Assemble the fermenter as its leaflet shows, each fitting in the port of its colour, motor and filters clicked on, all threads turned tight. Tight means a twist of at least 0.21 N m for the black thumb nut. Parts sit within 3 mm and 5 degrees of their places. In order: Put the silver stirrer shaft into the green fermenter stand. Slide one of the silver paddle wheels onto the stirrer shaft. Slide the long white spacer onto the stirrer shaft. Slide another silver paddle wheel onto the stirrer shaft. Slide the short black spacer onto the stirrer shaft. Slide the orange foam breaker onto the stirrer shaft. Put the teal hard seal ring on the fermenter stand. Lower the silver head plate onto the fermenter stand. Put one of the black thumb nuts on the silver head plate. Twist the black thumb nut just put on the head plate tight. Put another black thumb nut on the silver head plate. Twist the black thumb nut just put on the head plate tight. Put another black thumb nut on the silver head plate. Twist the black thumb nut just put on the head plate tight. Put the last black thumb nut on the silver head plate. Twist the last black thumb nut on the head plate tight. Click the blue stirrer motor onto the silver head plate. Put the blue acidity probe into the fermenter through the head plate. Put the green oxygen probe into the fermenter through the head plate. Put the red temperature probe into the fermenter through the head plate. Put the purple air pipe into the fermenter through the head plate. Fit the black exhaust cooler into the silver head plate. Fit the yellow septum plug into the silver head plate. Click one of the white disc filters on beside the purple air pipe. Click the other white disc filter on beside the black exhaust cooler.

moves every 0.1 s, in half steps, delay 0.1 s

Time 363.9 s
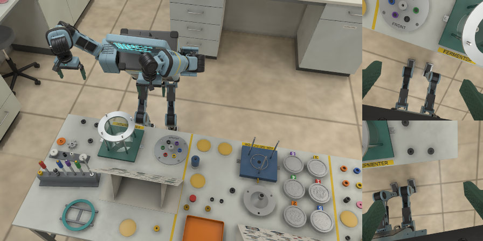C554 R361789527499600500400499506110e339768592 L464795502501600500400501507110e520776542

hold
R500496500 L500496500
R499488502e501488503 L499488502e499490502
R501478503e502476505 L499478502e500478504
R501470503e504466506 L501468503e498468508
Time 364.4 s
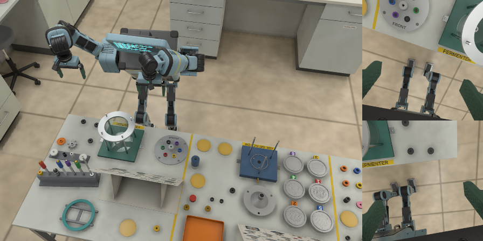C554 R361786527499600500400499506110e339766593 L464793502501600500400501507110e519773542

R500462500e506460505 L501462503e496462509
R500452500e509456504 L500452500e491456509
R500444500e512452503 L500444500498500499500e486452511
R500448500e510454502 L500446500e490454513
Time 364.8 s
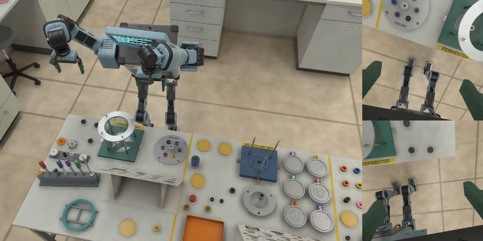C554 R361776528499600500400499506110e341756593 L464782502501600500400501507110e517764544

R500454500497500501500e505456503 L500454500e493456510
R500456500e505458504 L500456500e493458510
R500458500500500500500e505458503 L500458500e494458508
R500458500e505458503 L500458500e495460506
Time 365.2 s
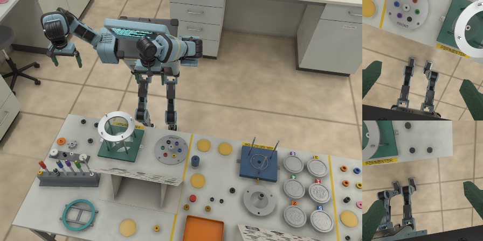C554 R361766528499600499400499506110e343746594 L464772503501600499400501507110e516754547

R500456500e505458503 L500458500e495458506
R499454502e505456504 L500454500e494456508
R499456502e505456504 L500454500e494456508
R500456500e505454504 L499454502e494456508
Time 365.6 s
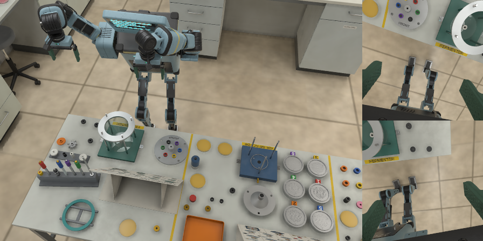C554 R361757528499600499400499506110e343739594 L464763503501600499400501507110e514747548

R500452500498500499500e506452505 L499450502499500502500e493454510
R501452503e506454507 L500452500e493456510
R501456503e505456504 L500458500e494458508
R500458500e505454504 L499458502498500499500e493456510
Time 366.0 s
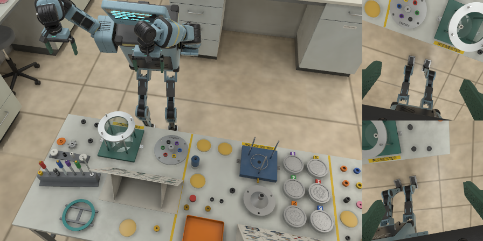C554 R361746528500600499400500506110e345726595 L464752503500600499400500507110e512735551

R500458500e506454505 L499458502e492456512
R500460500e506454505 L500460500e490460511
R500462500e506456505 L500460500e488462512
R500464500e505456504 L501462498e486462511
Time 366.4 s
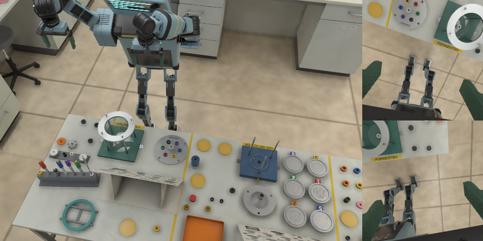C554 R361737528500600499400500506110e346716596 L464743503500600498400501507110e510726553

R499472497e504460502 L499472497e486464511
R500480496502500501500e500466500 L500482496503500499500e488468512
R499492493e499482493 L501494494e488482507
R500502491 L499504493502500501500
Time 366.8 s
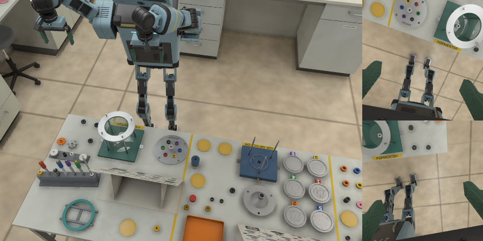C554 R361732528499600499400499506110e347709596 L464738503501600499400501507110e507719556

R500508496502500501500
L500494500
R500492504
hold
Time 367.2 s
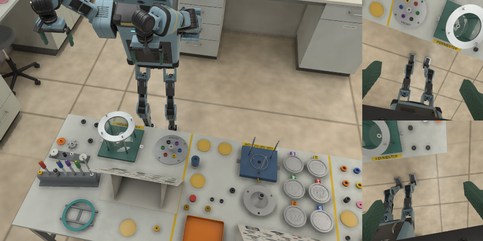C554 R361733527499600500400499506110e347710595 L464739502500600500400500507110e507720555

hold
R498498499
R496496503498502499500
R491492509498504499500
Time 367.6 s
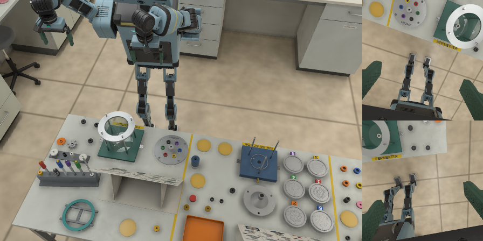C554 R360733527499600500400499506110e347710595 L464739502500600500400500507110e507720555

R485490513496506498500
R482490516494508499500
R478488518494508499500
R474486521494510499500
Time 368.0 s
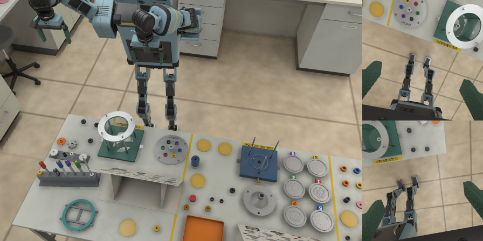C554 R357731530500600496401500512110e344710600 L464739502500600500400500507110e507720555

R469486523492512498500e483498536
R467488528493514497500e481500540
R465488532491514496500e477504544
R462490533491516496500e474508545
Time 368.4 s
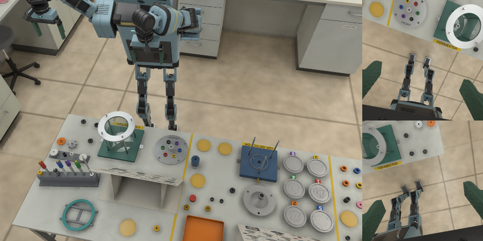C554 R351729535501600491402503521110e341710606 L464739502500600500400500507110e507720555

R460488537489516495500e472510551
R460492538487516494500e471514552
R459496540488518492500e471520552
R461498541489518490500e469524552
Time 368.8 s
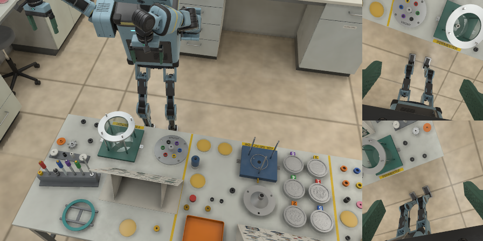C554 R342727543504598482406510532110e334712617 L464739502500600500400500507110e507720555

R461502541487518490500e468530553
R463506540487516490500e468534553
R469512538488516488500e466540548
R472512535487516485500e466544548
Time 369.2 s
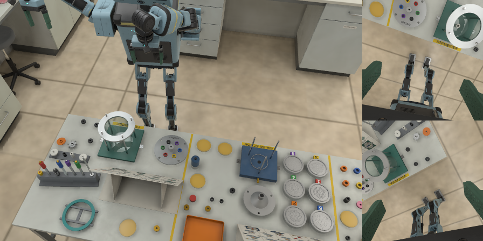C554 R333728553510595470413523544110e325721631 L464739502500600500400500507110e507720555

R476520533488514483500e467552542
R482524529488512483500e469556538
R487524523486510482500e469560532
R496524518486508482500e470562526
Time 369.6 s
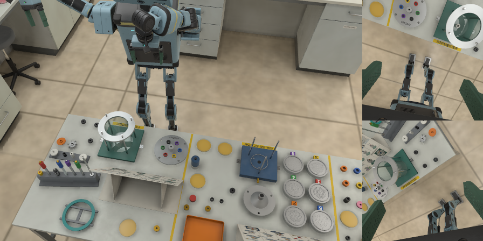C554 R329733559518590460421538549110e318734640 L464739502500600500400500507110e507720555

R504526511488506483500e471564515
R511526505488502483500e472566507
R512536499492496485500e475566497
R509552491496488489500e478566490
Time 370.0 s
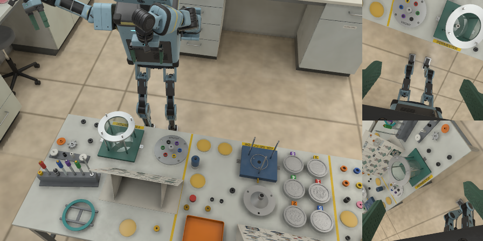C554 R330740561528583452428552546110e312748642 L464739502500600500400500507110e507720555

R510566483499480493500e481562480
R517572477500474496500e483558474
R525568474501470498500e486552465
R537564473502466501500e488548459
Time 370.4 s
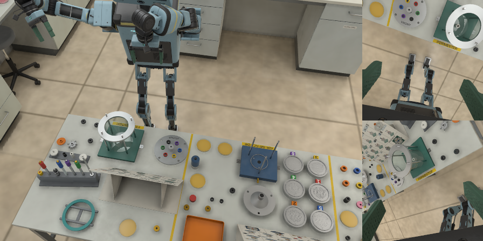C554 R334754556540581458422555531110e308761636 L464739502500600500400500507110e507720555

R546560473501464503500e490542451
R553554472498464504500
R559548473497462505500e495532445
R566544474498462508500e499528437
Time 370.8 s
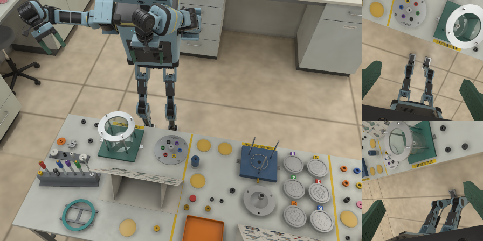C554 R345767550548582470415552508110e307770625 L464739502500600500400500507110e507720555

R569536475498462510500e501514441
R569532480497460512500e506506441
R569530484496460514500e509500440
R570526489496460514500e511492443
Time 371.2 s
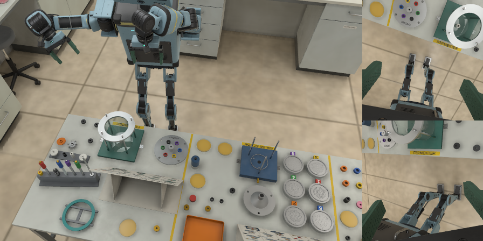C554 R358773545548586481412546484110e308772615 L464739502501600500400501507110e507720555

R565522493498462514500e513488444
R560522495497464516500e515480450
R556522498496466518500e515478454
R551516500496466518500e516474457
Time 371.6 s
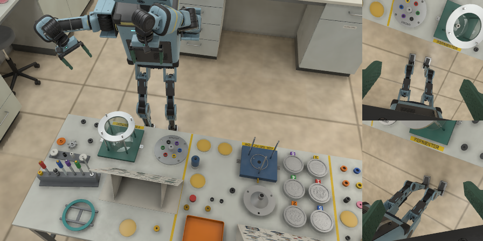C554 R372778544541591491416534459110e310769603 L464739502501600500400501507110e507720555

R545516504496468518500e517476459
R539514505496472518500e519470465
R535514506498474519500e519464469
R528514507498474519500e517468473
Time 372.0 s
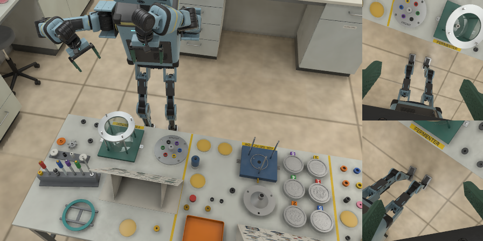C554 R382782544529596497424521439110e314763594 L464739502500600500400500507110e507720555

R523514507498476519500e518468475
R519512507497478516500e518468482 L500498500
R514510507497482516500e516470485
R511508505499484515500e513474486
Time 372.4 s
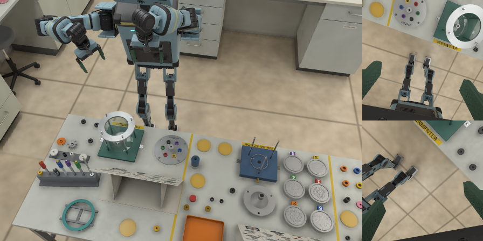C554 R387785546516599500433510426110e318756589 L464739502500600500400500507110e507720555

R509508504500486513500e516474485
R506506505498488513500e514478489
R504504506499490511500e509480495
R503502504498492508500
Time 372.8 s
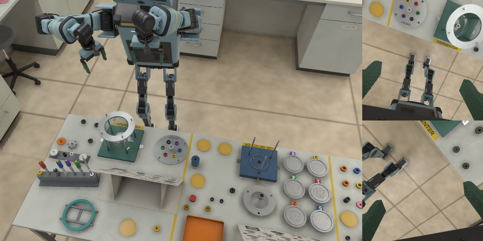C554 R388786547505600500441503419110e322749586 L464739502500600500400500507110e507720555

R501506503499492506500
R501504503499494506500e506490496
R500502500500498504500
hold
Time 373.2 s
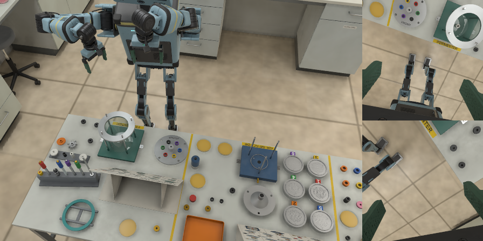C554 R388787547500600500444500417110e323747585 L464739502500600500400500507110e507720555

hold
hold
hold
B506498498
B517494495
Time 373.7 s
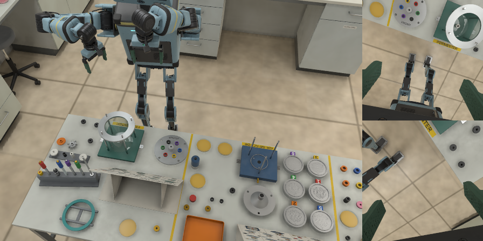C554 R388787547500600500444500417110e323747584 L464739502500600500400500507110e507720554

B530490492
B541487489
B550484486
B556481484
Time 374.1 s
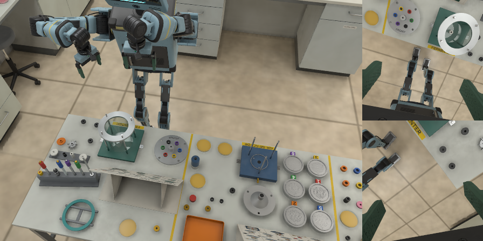C554 R381787536500600500442500419110e317747577 L455739488500600500400500510110e501720543

B559480484
B559480484
B558481484
B553482484
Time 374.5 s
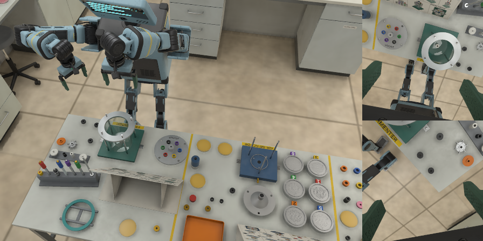C554 R363787511500600500438500422110e301747554 L435739460500600500401500515110e482720509

B546484487
R502498505 B536488490
B526492493
B513496496
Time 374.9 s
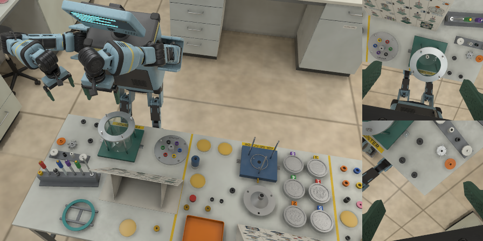C554 R352787497500600500435500424110e292747543 L422739443501600500402501518110e471720492

hold
hold
hold
hold
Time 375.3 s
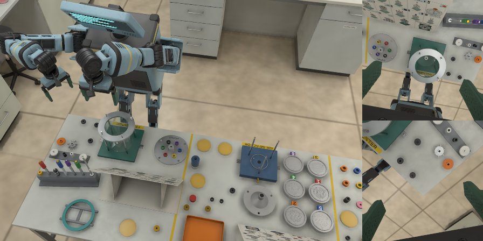C554 R352787498500600500435500424110e292747543 L422739444500600500402500519110e471720491

hold
hold
hold
hold
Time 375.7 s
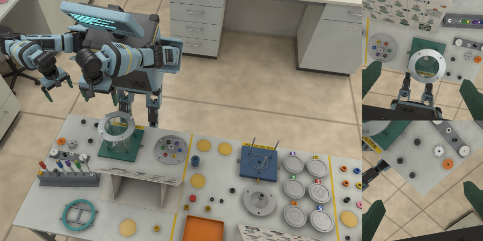C554 R352787498500600500435500424110e292747543 L422739443500600500402500519110e471720491

hold
hold
R510510474500500500460 L510490502
R523522451500500500460 L521484508
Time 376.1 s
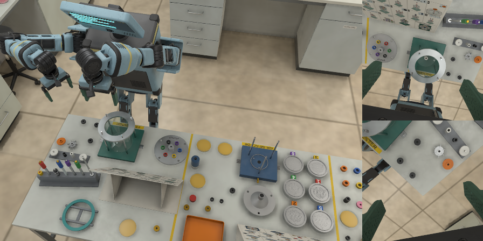C554 R352787497500600500435500424110e292747543 L422739444501600500402501519110e471720491

R529526439500500500460 L532508511e556484502
R529528434500500500460 L539542512
R533528431500500500460 L546558515
R538534420500500500465 L551570518
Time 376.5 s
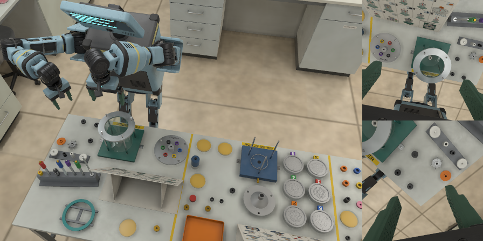C554 R359794481500600501435501424049e300748529 L431745447501600500402501519110e488718491

R540536411e553506434 L555576519
R542540407e560508435 L557580520e593522500
R540538406497500501500e563514437 L559582521e587522504
R541538409e568518441 L558578523e581528507
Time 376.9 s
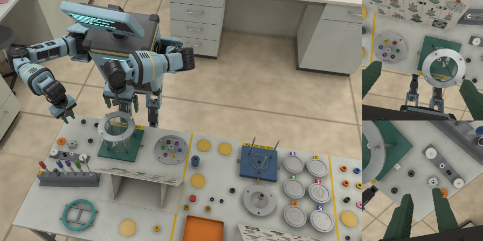C554 R368802461500600501435501424028e313750514 L443762451500600499402500519110e508722490

R541542409e572524441 L558584523e577534506
R542540407e578526444 L557580520e573534506
R540536406e587526448 L557578520e568536510
R538536410 L559580521e565538513
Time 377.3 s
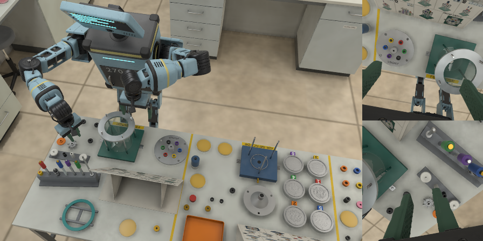C554 R377810441500600501435501424028e330756502 L455780456500600500402500519110e524730492

R537534418 L559582521
R528528436 L557580520
R519516456 L557578520
R508506477 L554576521
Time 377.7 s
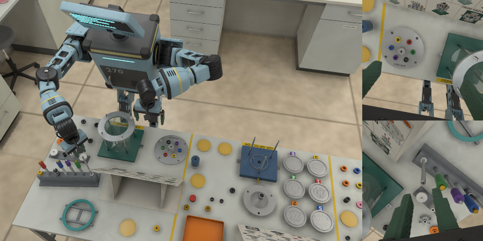C554 R384816427500600501435501424028e348762495 L468798460500600500402500519110e538740495

L549568519e545538521
L538554514e533524520
L526536510
L513518506
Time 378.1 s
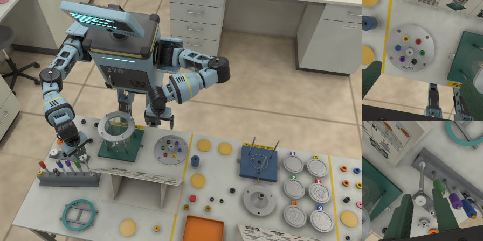C554 R384816426500600500435500424028e349762495 L477810464500600500402500519110e545747499

hold
hold
R503516499
R505532498
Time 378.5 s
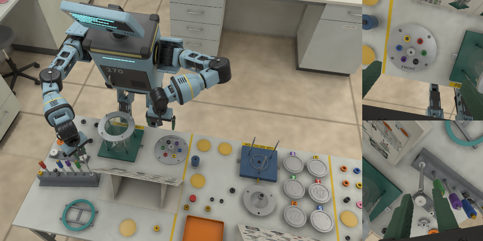C554 R384817426500600500435500424028e349763495 L477810464500600500402500519110e546747499

R505536498
R501532498
R500532500
R499532502
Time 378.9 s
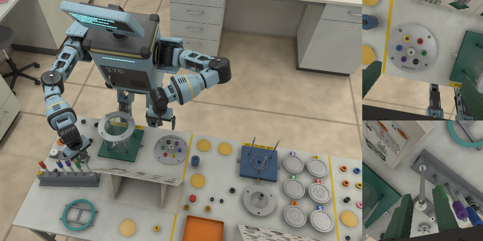C554 R385825426500600500435500424028e349767494 L477810464500600500402500519110e546747499

R499530502
R500526500
R501516498
hold
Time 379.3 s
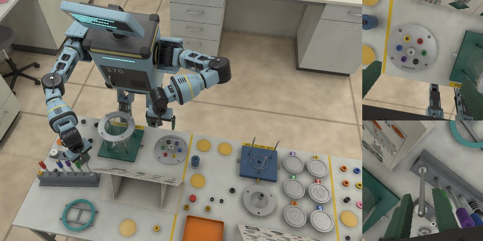C554 R385830426500600500435500424028e349770494 L477810464500600500402500519110e546747499

hold
R499500502500500500472
hold
R500500500
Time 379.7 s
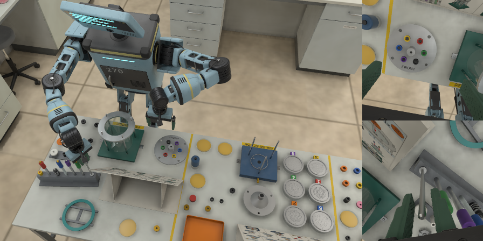C554 R384831426500600500435500424017e349771494 L477810464500600500402500519110e546747499

hold
hold
hold
R500470500e502478501
R500440500e501462503
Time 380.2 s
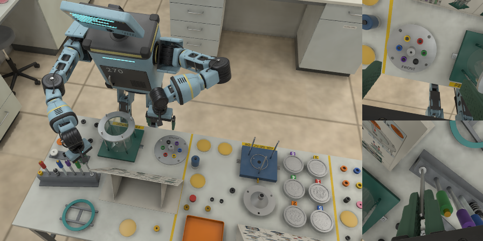C554 R385831426500600500435500424007e349771494 L477810464500600500402500519110e546747499

R502412501e503452504
R503404504e505452504
R504394506e507444508
R507394514
